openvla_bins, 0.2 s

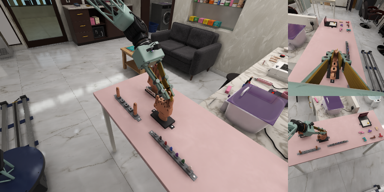R 111 -11 616, 45 89 -1, -79 40 -46, 17. Camera 1395, 3 -76 -65

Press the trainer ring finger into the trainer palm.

128 131 131 129 127 131 13
